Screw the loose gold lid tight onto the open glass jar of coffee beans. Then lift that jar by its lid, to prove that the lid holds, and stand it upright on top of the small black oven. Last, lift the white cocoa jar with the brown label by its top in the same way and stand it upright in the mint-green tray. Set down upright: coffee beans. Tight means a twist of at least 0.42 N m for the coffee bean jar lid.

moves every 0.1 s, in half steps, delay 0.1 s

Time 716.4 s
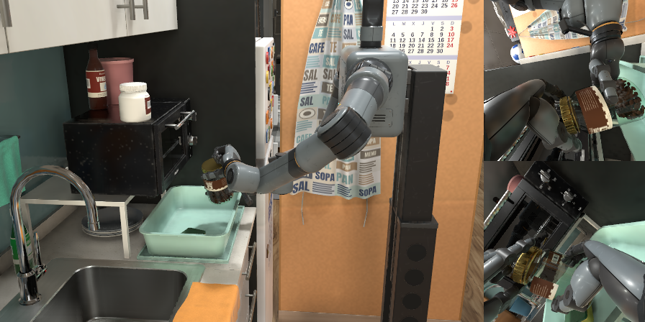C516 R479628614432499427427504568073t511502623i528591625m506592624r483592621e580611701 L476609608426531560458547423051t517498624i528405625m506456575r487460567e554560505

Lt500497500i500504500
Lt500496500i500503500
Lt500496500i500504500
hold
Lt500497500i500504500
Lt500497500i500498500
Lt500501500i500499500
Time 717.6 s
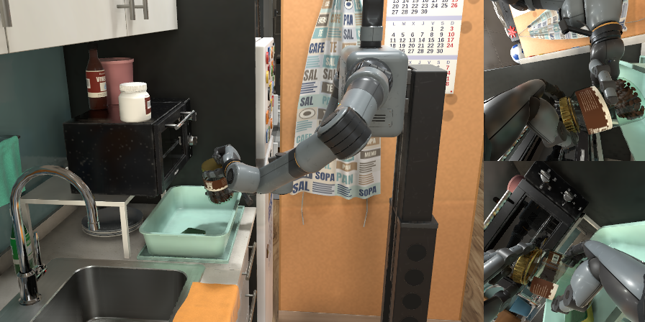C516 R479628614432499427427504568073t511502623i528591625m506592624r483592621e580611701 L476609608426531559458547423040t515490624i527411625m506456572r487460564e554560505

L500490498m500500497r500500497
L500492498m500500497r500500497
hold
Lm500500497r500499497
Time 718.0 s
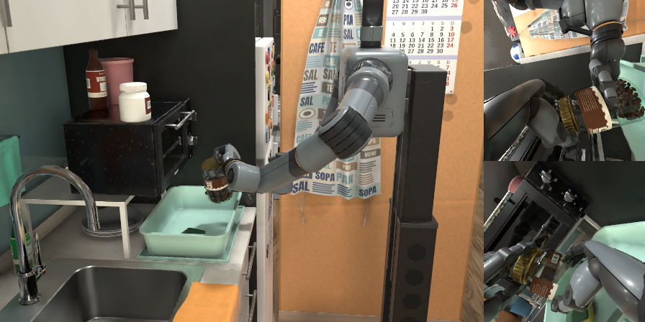C516 R479628613432499427427503568073t512502623i528591625m506592624r483592621e579611701 L476608607425531559458547423040t515490624i527411625m506456568r487460560e554559504

hold
Lm500500497r500499498
hold
R500496500500500500500
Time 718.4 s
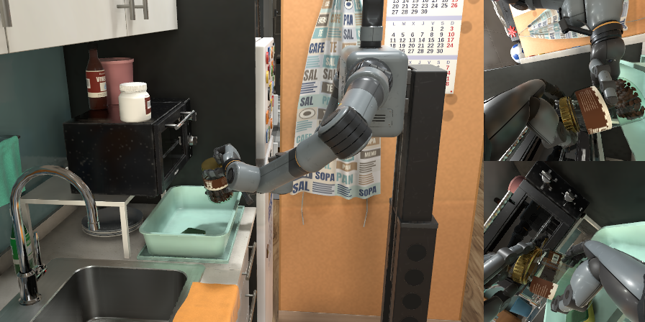C516 R479628613432499427427503568073t512502623i528591625m506592624r483592621e579611701 L476608607425531559458547423040t515490624i527411625m506456565r487459558e554559504

Lt506459490m500499499r500499499
hold
hold
Rt507547492i498471497
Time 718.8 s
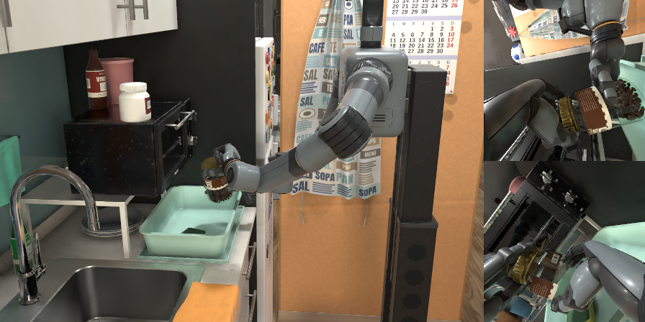C516 R479627613431498427427503569073t512502623i528591625m506592624r483592621e579611701 L476608607425530559458547423040t515490624i527411625m506455564r487458557e554559504

R502504502t507541495i498475499m500487499r500497500
Rt505518502i500492502m500499501r500504501
Rt505492501i501509500m500511500r499510500
Rt505486499i501514499m500513500r499513499
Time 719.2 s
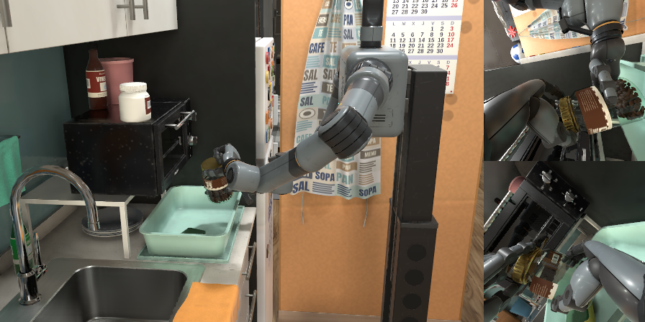C516 R479628613431498427427503569074t512502623i528592625m506593625r483593622e579611701 L476608607425530559458547423040t516490624i527411625m506455564r487458557e554559504

Rt505483497i501513497m500514499r499511499
Rt502490497m500507499
Rt500497499i500502500m500502500r500502500
hold
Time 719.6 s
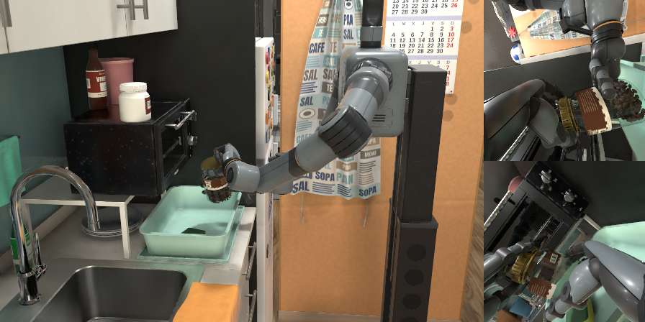C516 R479628613432499427427503568096t518486622i529607623m506608624r482608621e580611701 L476608607425530559457547423040t514490624i527412625m506455564r487458557e554559504

Lt508458490r500499500
hold
hold
hold
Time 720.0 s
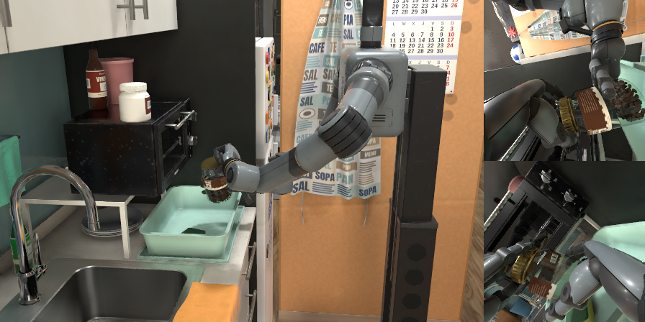C516 R479628613432499427427503568096t517487622i529606623m506608625r482608621e580611701 L476608607425530559457547423040t515490624i527412625m506455564r486457557e554559504

hold
R505502506 L500492498
R509504511 L500486496
R518502518 L497474494t508458489
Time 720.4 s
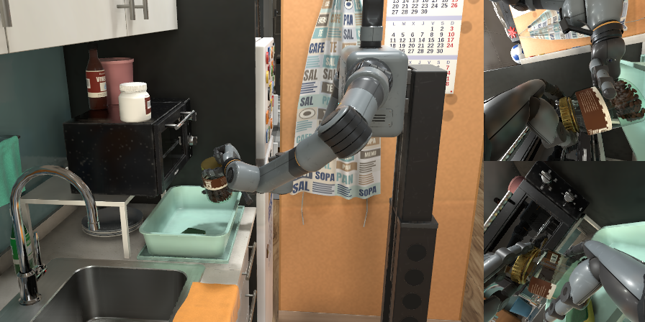C516 R480628614432499427427503568096t517487622i529606623m506607625r482608621e580611702 L476607607425530559457547423040t515490624i527412625m506455564r486457557e555558504

R525500523 L495464493
R534498532 L497448494494500503500
R541496538 L500436498489500505500
R544498537 L503424506481502510500
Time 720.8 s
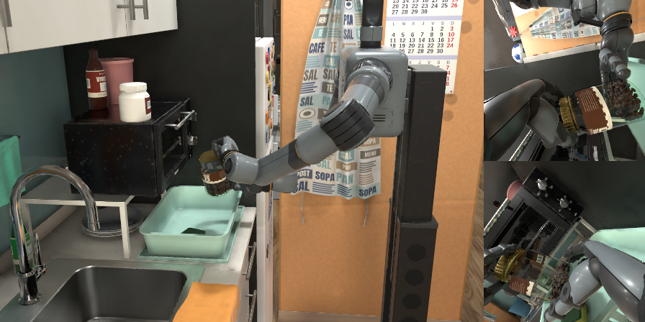C516 R485628620432499427427503568096t517487622i529606623m506607625r482608621e587609709 L475598605425531558457544421041t516490624i527412625m506455564r486457557e556551502

R550498535 L504416514476504515500
R556498532 L506414517476504517500
R562500529 L506416519476504515500
R565502527e542480533 L506412521479502512500
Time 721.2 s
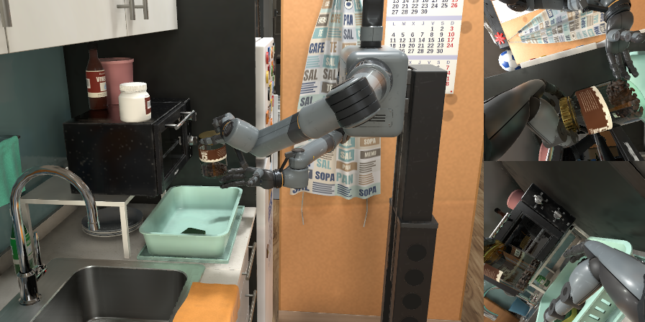C516 R497628628432499427427503568096t517487622i529606623m506607625r482608621e597606716 L476581608423533555451525416041t516490624i527412625m506455564r486457557e558538501

R565504527500500500500 L507404523485500510500
R567510527 L509400527493498505500
R566516529 L509400529498496502500
R557520526 L507404529500494502500
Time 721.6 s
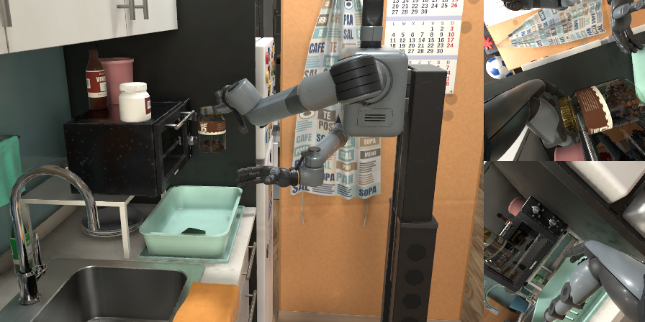C516 R511630634432499427427504568096t517487622i529606623m506607625r482608621e606601723 L477560613421534550451513414041t517490624i527412625m506455564r486457557e558528502

R545520521 L503410528500492500500
R530518513 L493418531500486500500
R515512508 L484426534502482500500
R506506503 L474436537502476500500
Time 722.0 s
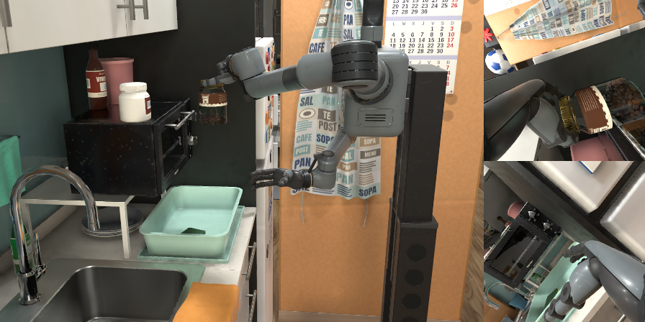C516 R520633638432499427427503568096t517487622i529606623m506607625r482608621e610599725 L477542620417534543458513410041t517490624i527412625m506455564r486457557e555521505

L466444536500472502500
L458454537500470502500
L450462536500472500500
L439474529500478500500
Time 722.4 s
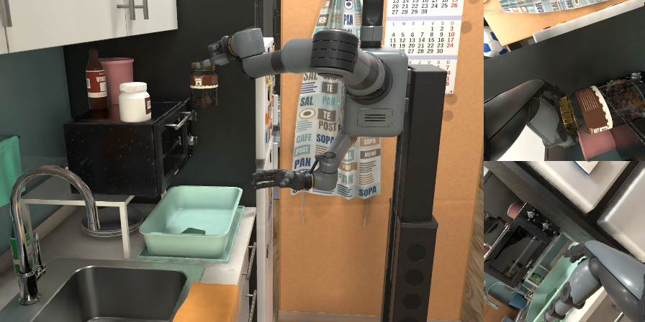C516 R520634638432499427427504568096t517487622i529606623m506607625r482608621e610599725 L468531627410535525478513403041t517490624i527412625m506455564r486457557e542517513

L428488522500484502500
L423500517500490502500
R500500500 L423504513
L427506510500498502500
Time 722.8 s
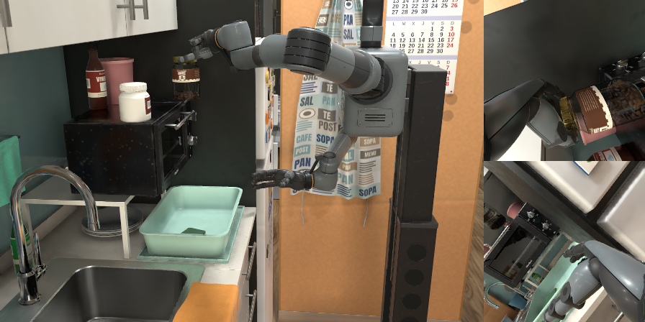C516 R520634638431499427427504568096t517487622i529606623m506607625r482608621e610599725 L452529631407535515488512401041t517490624i527412625m506455564r486457557e531518521

L433506510
L441504509500498500500
L447502508
L457500507
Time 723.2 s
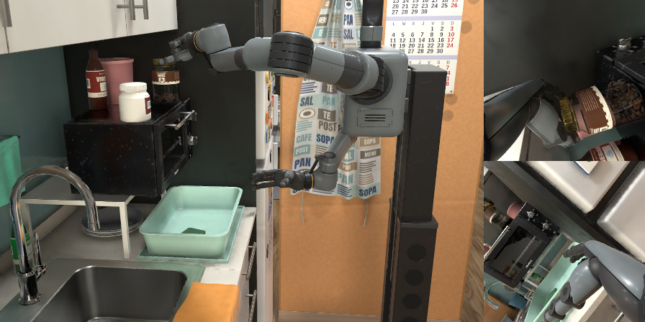C516 R520634638432499427427504568096t517487622i529606623m506607625r482608621e610599725 L438531633407535514490512401041t517490624i527412625m506455564r486457557e525519527

L464500504
L474498503
L484500502
L492498501
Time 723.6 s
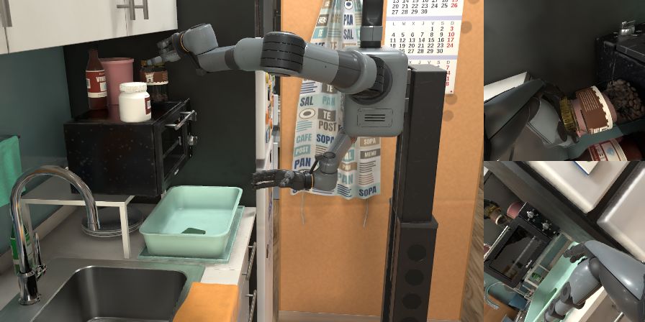C516 R520634638432499427427504568096t517487622i529606623m506607625r482608621e610599725 L430531634407535514490512401041t517490624i527412625m506455564r486457557e522520531

L500498500
hold
hold
hold
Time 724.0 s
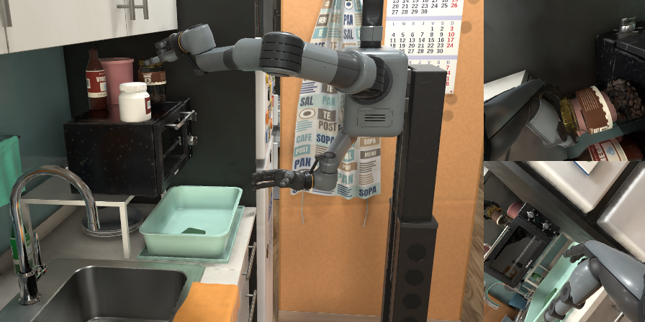C516 R520634638432499427427504568096t517487622i529606623m506607625r482608621e610599725 L429531634407534514490512401041t517490624i527412625m506455564r486457557e522520531

hold
hold
hold
L502502500
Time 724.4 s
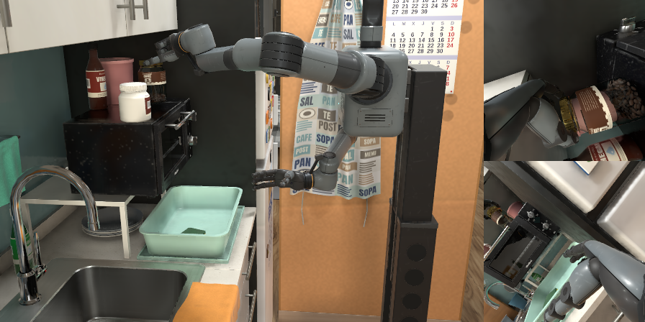C516 R520634638432499427427504568096t517487622i529606623m506607625r482608621e610599725 L429531634407534514490512401041t517490624i527412625m506455564r486457557e522520531

L502508500
L502510500
L500510500
L500510502
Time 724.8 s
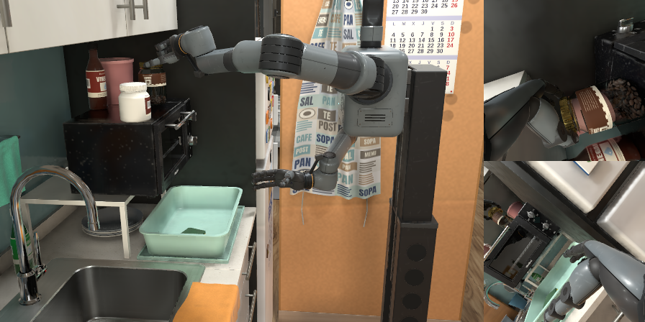C516 R520634638432499427427504568096t517487622i529606623m506607625r482608621e610599725 L429533634407534514490512401041t517490624i527412625m506455564r486457557e521522530

L502510502
L502510500
L502498500
hold
